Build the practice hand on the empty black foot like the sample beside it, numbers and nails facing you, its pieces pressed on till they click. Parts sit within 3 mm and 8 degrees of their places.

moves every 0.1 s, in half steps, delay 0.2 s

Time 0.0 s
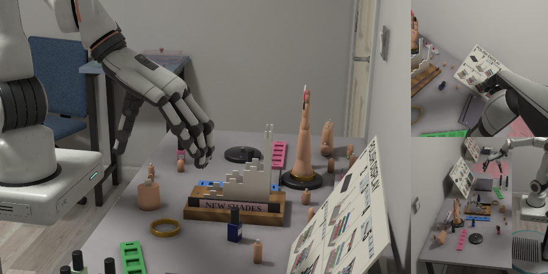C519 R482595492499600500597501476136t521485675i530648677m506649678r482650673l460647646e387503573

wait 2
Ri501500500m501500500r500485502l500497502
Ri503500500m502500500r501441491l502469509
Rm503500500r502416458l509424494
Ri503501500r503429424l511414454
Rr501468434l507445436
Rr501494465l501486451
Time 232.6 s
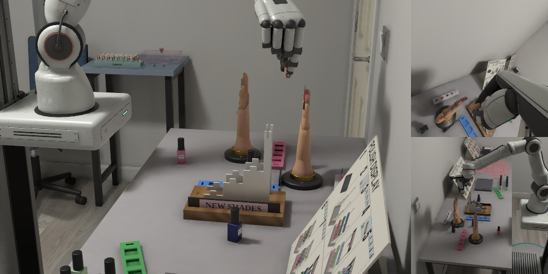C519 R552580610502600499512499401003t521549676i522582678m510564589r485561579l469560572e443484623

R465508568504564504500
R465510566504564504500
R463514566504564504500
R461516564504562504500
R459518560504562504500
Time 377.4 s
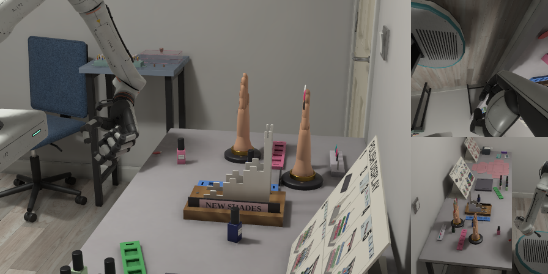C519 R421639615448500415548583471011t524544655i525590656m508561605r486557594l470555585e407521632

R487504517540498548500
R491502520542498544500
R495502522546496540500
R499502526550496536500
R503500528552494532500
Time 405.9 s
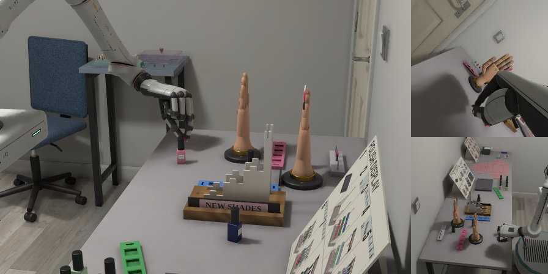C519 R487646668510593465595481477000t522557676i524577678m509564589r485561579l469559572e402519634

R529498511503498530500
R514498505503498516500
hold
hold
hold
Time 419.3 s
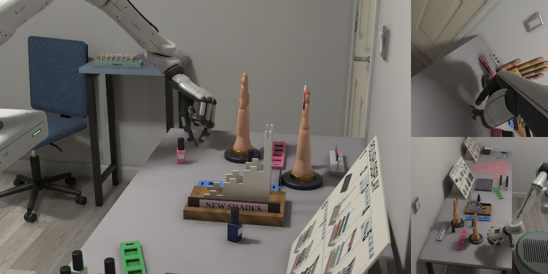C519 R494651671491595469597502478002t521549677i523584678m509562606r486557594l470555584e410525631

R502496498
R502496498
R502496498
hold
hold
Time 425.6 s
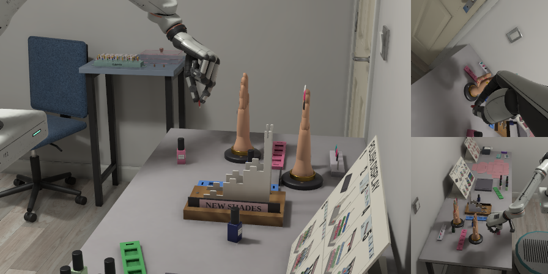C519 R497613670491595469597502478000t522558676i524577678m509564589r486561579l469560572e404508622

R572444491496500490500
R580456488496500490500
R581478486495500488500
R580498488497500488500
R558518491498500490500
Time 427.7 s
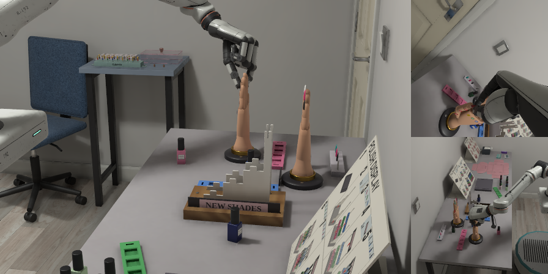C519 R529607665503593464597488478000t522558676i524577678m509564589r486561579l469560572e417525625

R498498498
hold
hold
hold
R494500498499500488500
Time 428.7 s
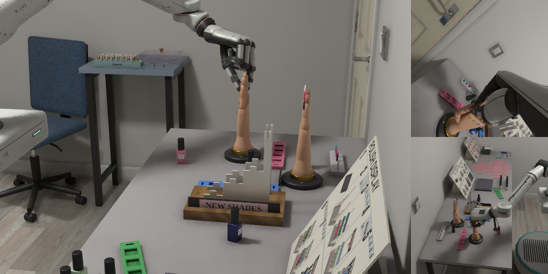C519 R529608665519590462593472478000t522558676i524577678m509564589r486561579l469560572e413520626

hold
hold
R498500498
R498502498
R498504498
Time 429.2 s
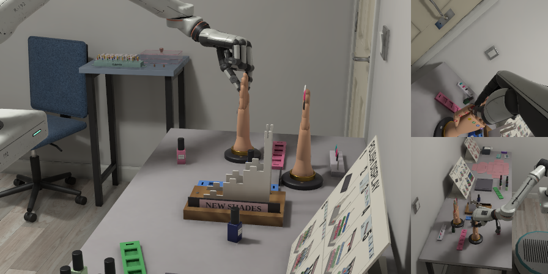C519 R529608665523589461592467479000t522558676i524577678m509564589r486561579l469560572e413520626

R498504498
hold
R498502498
hold
hold
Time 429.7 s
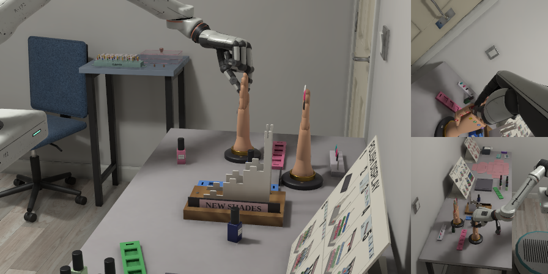C519 R529609665522589461592467479000t522558676i524577678m509564589r486561579l469560572e413521626

R498500498
hold
hold
hold
Rt502504499i500495498
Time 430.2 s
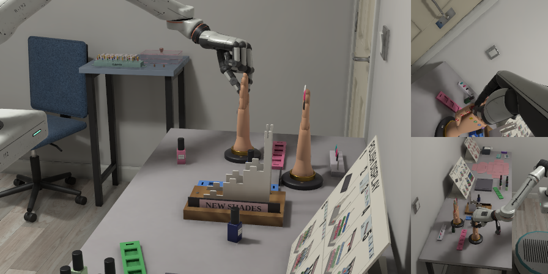C519 R529610665522589461592467479000t522558676i524577678m509564589r486561579l469560572e413521626

Rt500501500i500499500
Rt500499500i500501500
Rt500498500i500502500
Rt501498500i500502500
Rt501497500i500503500
Rt500493500i499507500m500499506r500498505l501498504
Ri498507499l500498504
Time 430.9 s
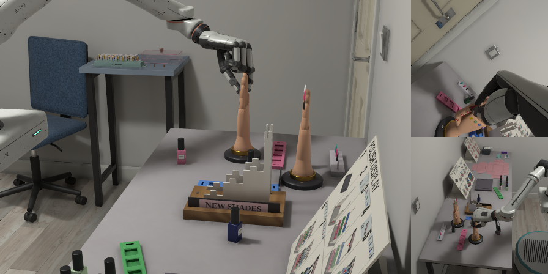C519 R529610665522589461592467479000t522555676i524580679m509564589r486561579l469560572e413521626

Ri499504499m500498511r500498510l501497508
Rt500498500i499501500m500500506r500499507l500499505
R498496498t500499500m500501506r500500505l500500504
Rm500500503r500500503l501500502
R498486496508498504500i500499500m500500503r500500503l501500502
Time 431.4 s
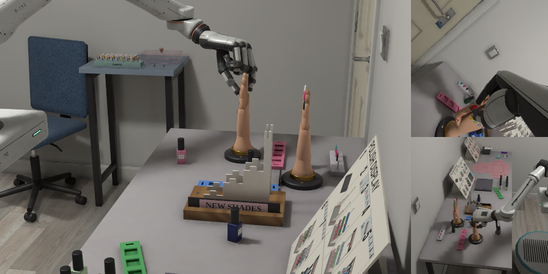C519 R529610665522589461592467479004t521549676i522586678m509562600r486558589l469556580e413521626

R500470492523494513500m500500503l501500502
R509464488533490520500m500500503r500499502l500500502
R519474487535488524500
R527488489535488524500l500499501
R531492488537488522500l501499501
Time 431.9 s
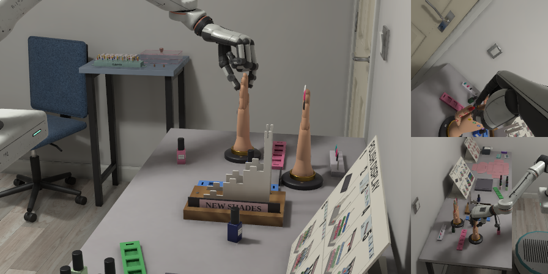C519 R530606664514596477596481479004t521548676i522585678m509562605r486557593l469556583e413513618

R526496491531490515500
R514500493
R500506500
R496512500502500500500
R498518498
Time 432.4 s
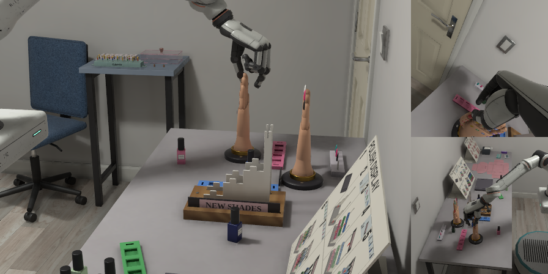C519 R535606664501600500599499484004t521548676i522585678m509562605r486557594l470555584e417512611

R500524496
R498526496t500498501
hold
R498528494
Rt501497501
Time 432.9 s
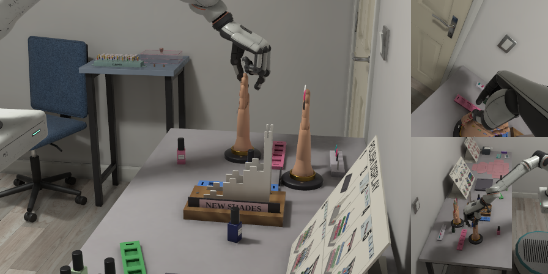C519 R535607665501600501599499484003t521550676i522585678m509562605r486557594l470555584e418512611

hold
R498514494t501496502
R496492494
R498472494t501496502
R498458496
R496448498t500501499
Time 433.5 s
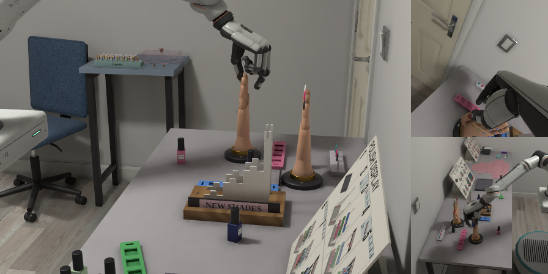C519 R535605664500600500599500484007t522546678i522585678m509562605r486557594l470555584e417512611

R494440498t500502499
R496438500
R498448498
R498466498
R498482498
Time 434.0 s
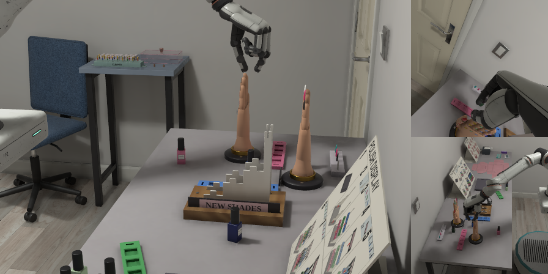C519 R535591664501600500599499484005t522547677i522585678m509562605r486557594l470555584e414508609

hold
hold
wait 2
B502502500
B507509500
B515519500
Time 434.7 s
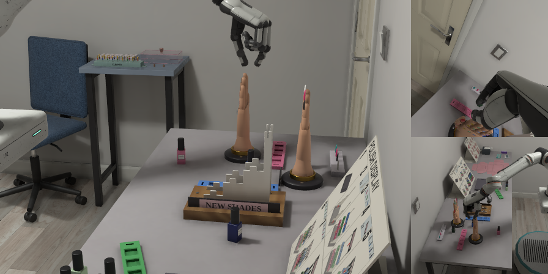C519 R535589664501600500599499484005t522547677i522585678m509562605r486557594l470555584e415508609

B524529500
B531537500
B535543500
B538547500
B540549500
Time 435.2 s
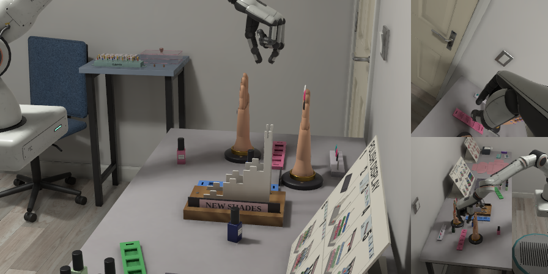C519 R551590678501600500599499484005t522547677i522585678m509562605r486557594l470555584e431508623

B541550499
B538546499
B534542500
R494494496500500500500 B529536500
B523529500
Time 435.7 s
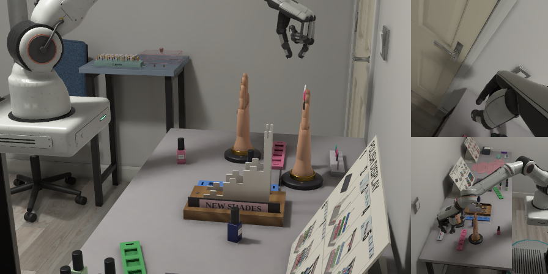C519 R578589701500600500599500484005t522547677i522585678m509562605r486557594l470555584e455508645

B516519500
B508509500
hold
hold
hold
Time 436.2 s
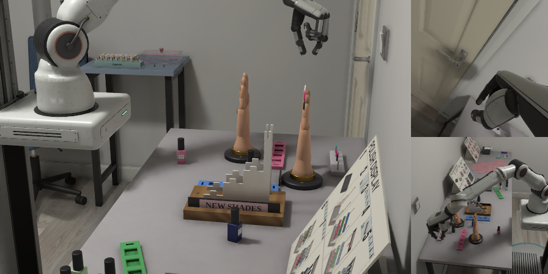C519 R585589707500600500599500484005t522547677i522585678m509562605r486557594l470555584e464508652

hold
hold
hold
R498496496
hold
hold
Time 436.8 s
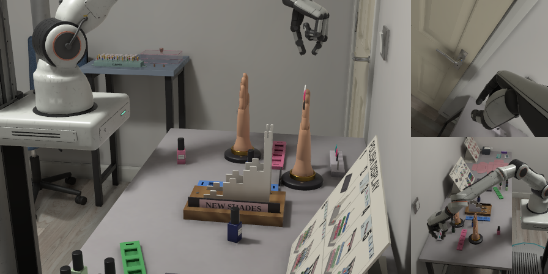C519 R585590707500600500599500484005t522547677i522585678m509562605r486557594l470555584e464508652

R499520488498500500500
R503544474496500500500
R510560449492502502500
R515558429488504501500
R516558417486504501500
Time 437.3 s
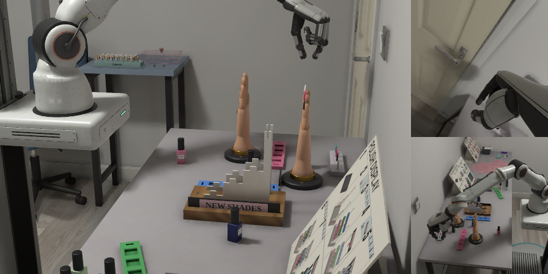C519 R586596703500600498599500484005t522547677i522585678m509562605r486557594l470555584e466509652

R518558413486502503500
R518554415486502503500
R518556415486504503500
R518558413484504503500
R518554413484504501500
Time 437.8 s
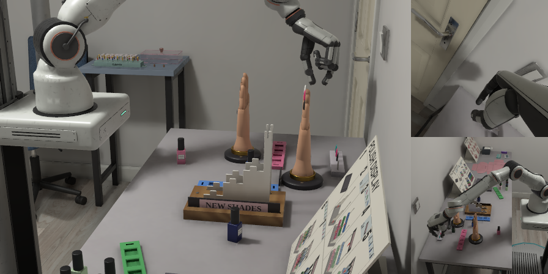C519 R591612680497599485598500481005t522547677i522585678m509562605r486557594l470555584e472514647

R518556411484504501500
R518558413486502503500
R518558421486502503500
R515560427486502501500
R508558452490502500500
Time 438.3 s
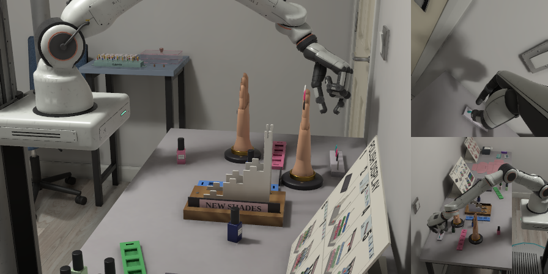C519 R596628656493596472598501478005t522547677i522585678m509562605r486557594l470555584e480522643

R503546476
R500528492
R498510498
hold
R498498500
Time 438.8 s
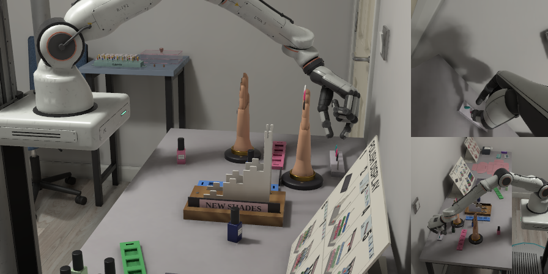C519 R598641647492594467597501477005t522547677i522585678m509562605r486557594l470555584e483528642

hold
hold
R500512498
R502528496
R502534496
R500526498
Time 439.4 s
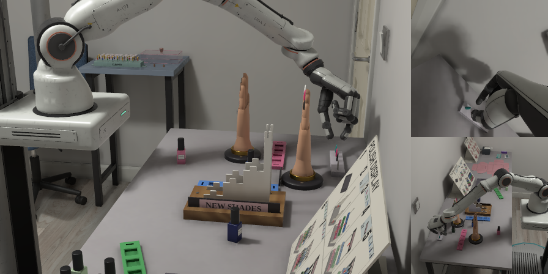C519 R598643647492594467597500477005t522547677i522585678m509562605r486557594l470555584e484530642

R498516498
R498506498
hold
hold
hold
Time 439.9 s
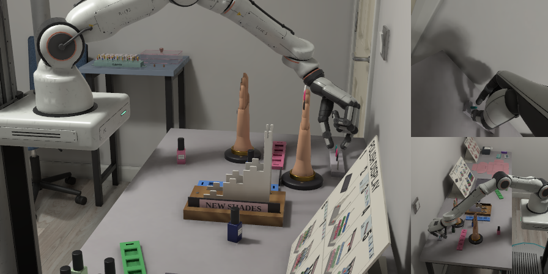C519 R599648647492594467597500477005t522547677i522585678m509562605r486557594l470555584e485533642

R498498500
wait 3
Rt499506500i500495500
hold
R496498498t500506500i501495500
Rt500506500i501495500
Rt500505500i500495500
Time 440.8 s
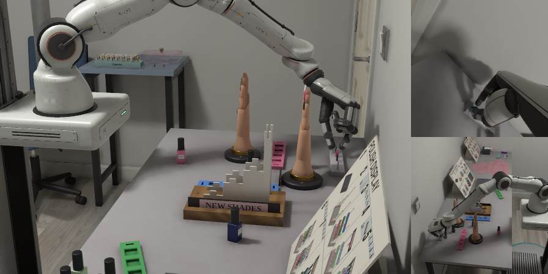C519 R599649647492594467597500477000t521553677i523581678m509562605r486557594l470555584e485533642

Rt500505500i500495500
Rt500502499i500498499
Rt501506498i501494498m500500498r500500498l500500499
Rt501510496i502491496m500499495r500500496l501500496
Rt501511496i502490496r500500496
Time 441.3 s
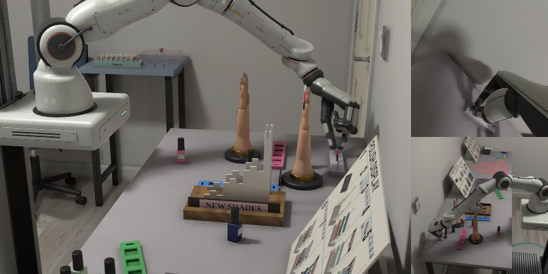C519 R598649647492594467597500477000t521557677i523577678m509562604r486557593l470555584e485533642

Rm500500495r500500496l501501496
Ri501490497m500500495r500500496l501501496
R498496498r500501496
R498494498m500500496r500501496l500501497
R498490498m500500496r500501496l500501497
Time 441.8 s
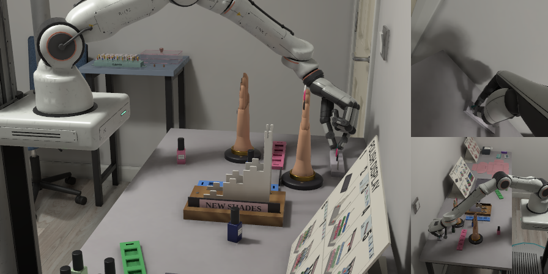C519 R598649647492594467597500477000t521557676i523577678m509561597r486557586l470557578e485533642

R498488498
R498486498m500500496r499501496l500501497
R498488500
R498490500m500501497r499502498l500501498
R498492498
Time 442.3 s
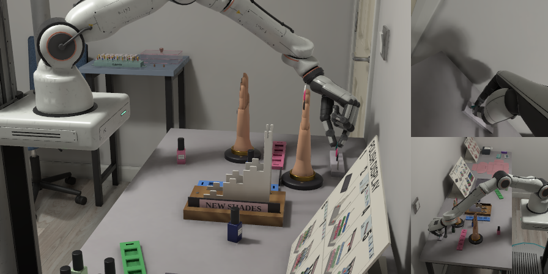C519 R598646647492594467597500477000t521557676i523576678m509562591r486558581l469558573e485532642

Rm500502498r500502499l500501499
hold
hold
hold
R498474500
R496448500
